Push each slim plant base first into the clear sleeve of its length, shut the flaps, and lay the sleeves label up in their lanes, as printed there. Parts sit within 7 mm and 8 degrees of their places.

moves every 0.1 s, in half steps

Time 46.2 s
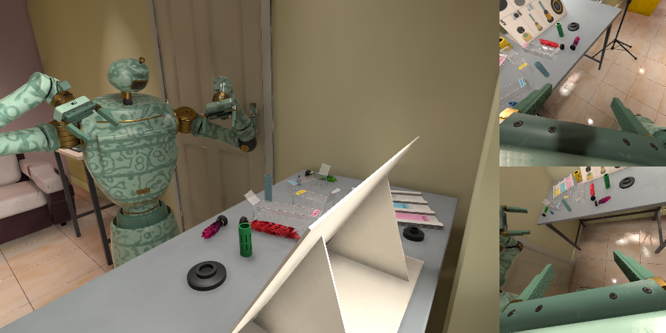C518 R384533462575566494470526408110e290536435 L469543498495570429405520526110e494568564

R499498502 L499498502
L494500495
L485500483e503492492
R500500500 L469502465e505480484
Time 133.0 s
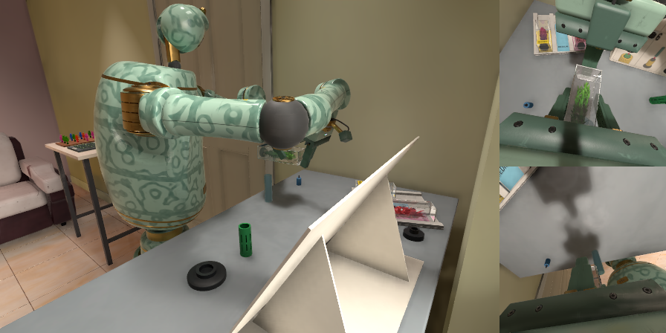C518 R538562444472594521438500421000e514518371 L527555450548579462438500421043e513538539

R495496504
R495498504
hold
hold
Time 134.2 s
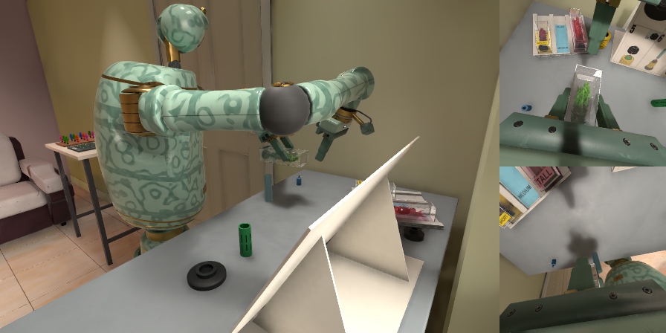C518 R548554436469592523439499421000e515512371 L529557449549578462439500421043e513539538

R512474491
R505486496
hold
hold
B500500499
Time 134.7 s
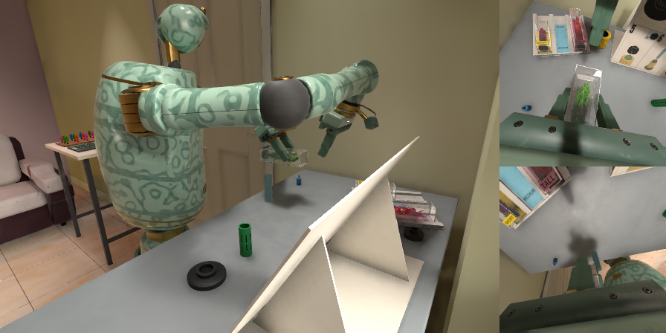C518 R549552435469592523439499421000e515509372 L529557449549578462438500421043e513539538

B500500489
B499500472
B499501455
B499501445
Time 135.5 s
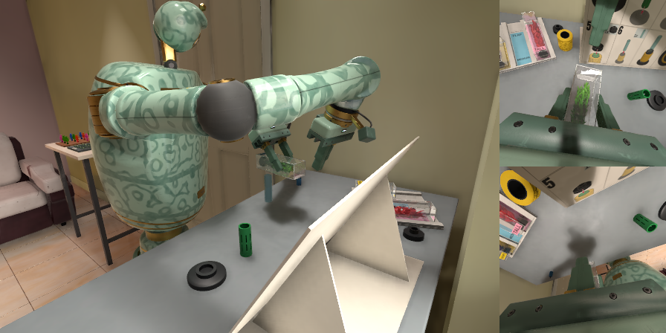C518 R539552406475592529422499437000e491509353 L522557424539578452422500438043e527539515

L499498502
hold
hold
hold
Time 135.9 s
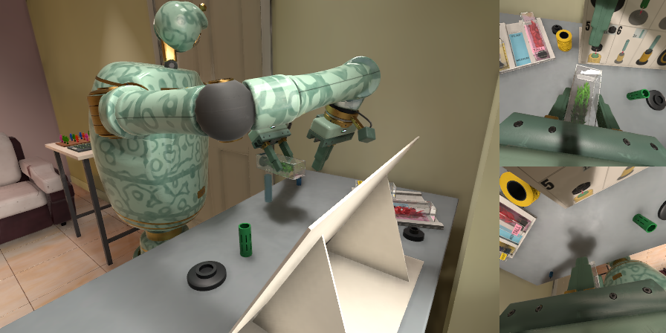C518 R539552407475592529422499437000e491509352 L522557425539578451422500438043e528539514

hold
hold
L502498504498496499500
L508498509495490496500
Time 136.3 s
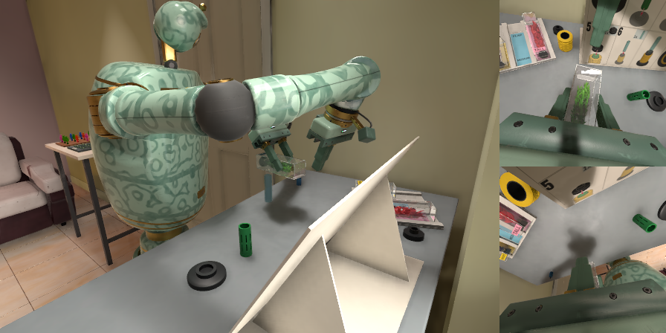C518 R539552407475592529422499437000e491509352 L523557425540578451423500436043e528539514

L532500517495480494500
L561500522493474492500
L588502523493474492500
L602506521496476495500
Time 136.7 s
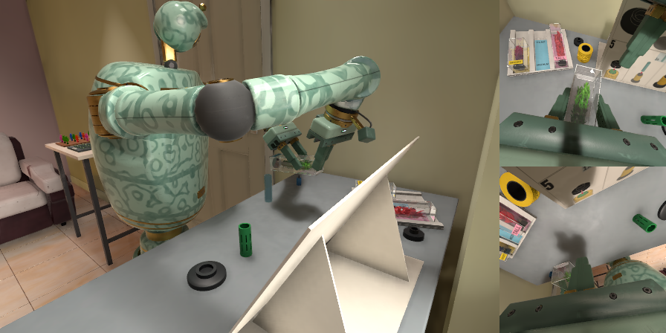C518 R539552407475592529422499437000e491509352 L538557429552573457436500423043e527540519

L608508518498478496500
L606510514498480499500e496508512
L606514514500482500500
L605518511500484500500
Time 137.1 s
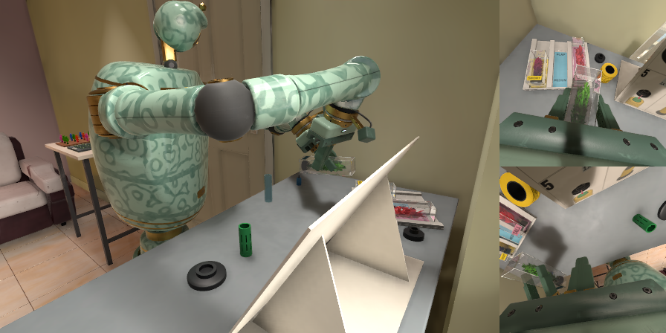C518 R539552407475592529422499437000e491509352 L562560432558573465448500414043e527541522

L605520508500484500500
L605522508502484501500
L602526506502484504500
L599530503501484506500
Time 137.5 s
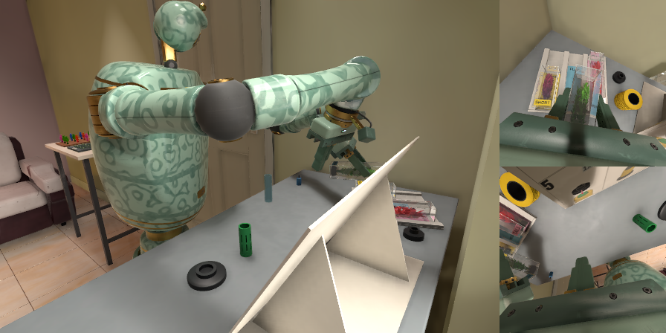C518 R539552407475592529422499437000e491509352 L585567433560576473459500409043e527539517

L593534501502484504500
L583536501502484504500
L561530499502488504500
L537518498500494503500
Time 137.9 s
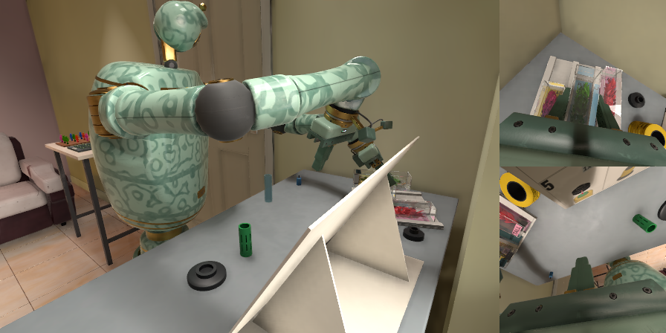C518 R539552407475592529422499437000e491509352 L601574434559578481469500405043e528536506

L517506498
hold
L498498499
hold
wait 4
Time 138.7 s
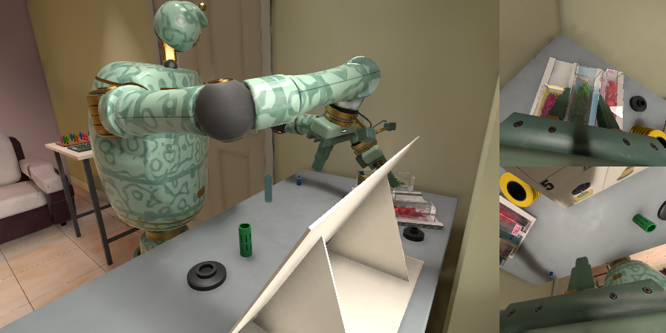C518 R539552407475592529422499437000e491509352 L603574433559578480469500405043e528536503

L498498499
hold
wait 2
L498510496
L498522493
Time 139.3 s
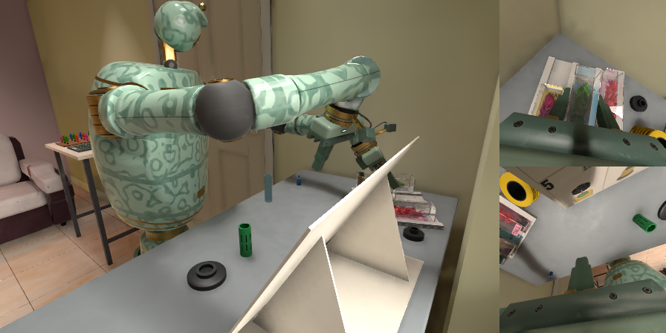C518 R539552407475592529422499437000e491509352 L602576433559578480469500405043e527536503

L499534492
L499540494
L500538497
L498532499
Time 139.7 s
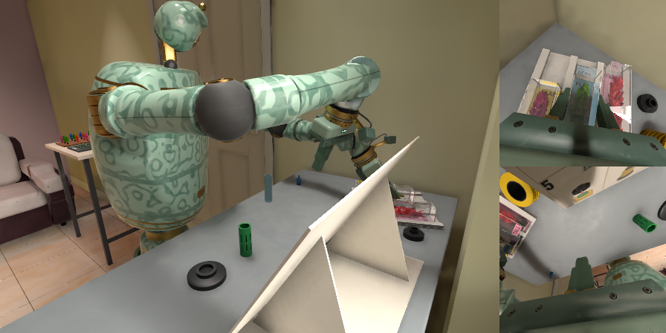C518 R539552407475592529422499437000e491509352 L603584431559578480469500405043e526539500

L497524500
L499516502
L500508500
L500502500500500500510
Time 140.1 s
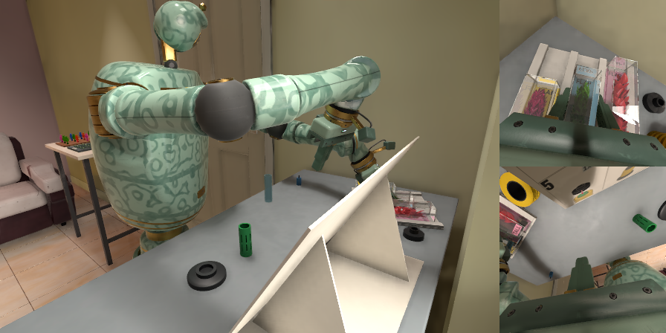C518 R539552407475592529422499437000e491509352 L603588431559578480469500405043e525540499

L499500502500500500508
hold
hold
L498498499
hold
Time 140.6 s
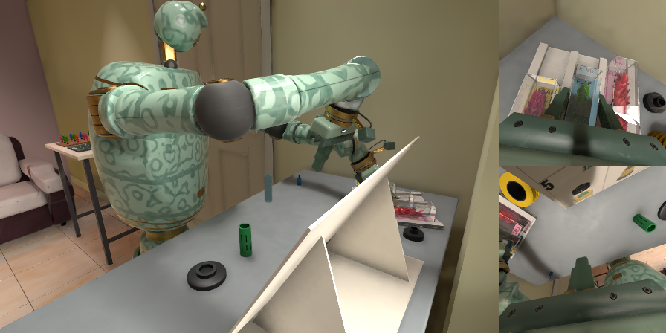C518 R539552407475592529422499437000e491509352 L603588431559578480469500405051e525541499

hold
hold
R499498502500500500540 L499484502
R499498502500500500540 L499468502
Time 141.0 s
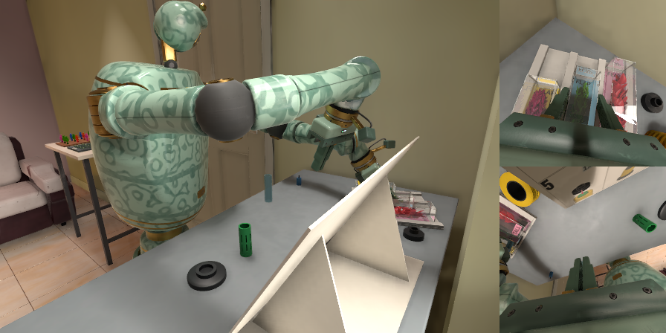C518 R539552407475592529422499437019e491509352 L603586431559578480469500405051e525540500

R497498500500500500540 L497446500
R498500499500500500540 L492428501500500500539
R498500499500500500540 L476418504
R499498502500500500517 L463414509
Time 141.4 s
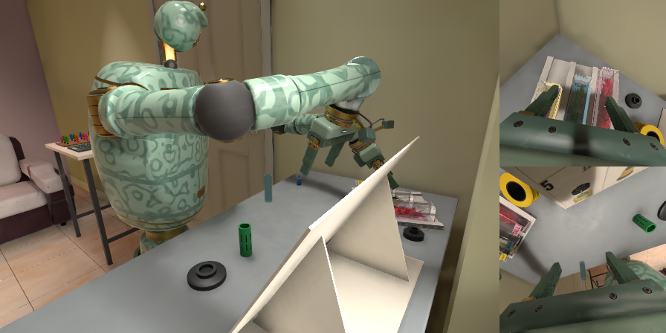C518 R539552406475592529422499437090e491509352 L599570432559578480469500405090e527536503

R499498502 L456418511
L457426510
L467444507
L478466503
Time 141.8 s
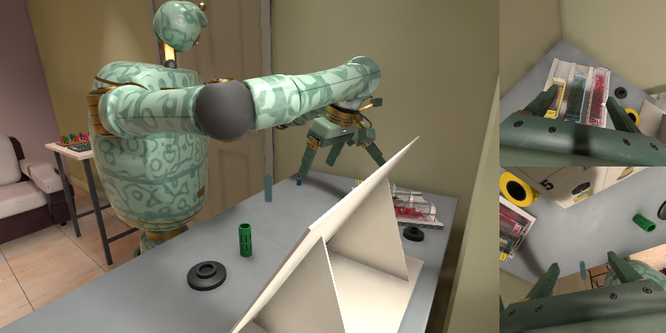C518 R539552407475592529422499437090e491509352 L591556434559578480469500405090e529533509

L489484501
hold
hold
hold
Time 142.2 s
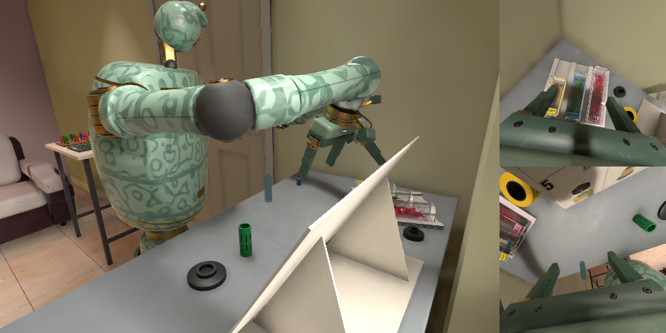C518 R539552407475592529422499437090e491509352 L590555434559578481469500405090e529532509

hold
hold
hold
hold
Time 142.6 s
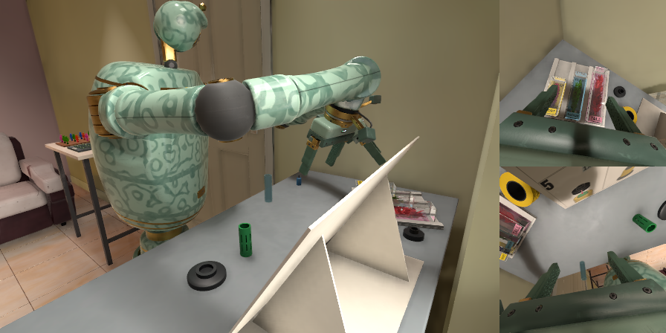C518 R539552407475592529422499437090e491509352 L590555434559578481469500405090e529532509

done
